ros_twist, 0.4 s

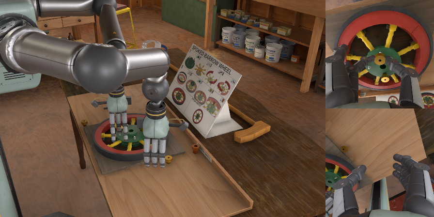R 407 -364 927, 0 0 -100, -49 -87 0, 64, tips 0 -42 145, 23 40 146, 0 40 146, -23 40 147. L 376 -46 852, 0 1 -100, 27 96 1, 21, tips 0 21 144, 23 -79 144, 0 -17 146, -23 -81 144. Base. Camera 84 -1168 1587, 34 80 -49, 92 -40 0

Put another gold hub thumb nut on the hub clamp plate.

right_twist: {linear: {x: 0.000, y: 0.000, z: 0.000}, angular: {x: 0.00, y: 0.00, z: 0.00}}
right_gripper: {position: 0.064}
right_thumb: {thumb_x: 0.000, thumb_y: 0.000, thumb_z: 0.000}
right_index: {index_x: 0.000, index_y: 0.000, index_z: 0.000}
right_middle: {middle_x: 0.000, middle_y: 0.000, middle_z: 0.000}
right_ring: {ring_x: 0.000, ring_y: 0.000, ring_z: 0.000}
left_twist: {linear: {x: 0.001, y: 0.005, z: -0.007}, angular: {x: 0.00, y: 0.00, z: 0.00}}
left_gripper: {position: 0.006}
left_thumb: {thumb_x: 0.000, thumb_y: 0.000, thumb_z: 0.000}
left_index: {index_x: 0.000, index_y: 0.000, index_z: 0.000}
left_middle: {middle_x: 0.000, middle_y: 0.000, middle_z: 0.000}
left_ring: {ring_x: 0.000, ring_y: 0.000, ring_z: 0.000}
cmd_vel: {linear: {x: 0.000, y: 0.000}, angular: {z: 0.000}}
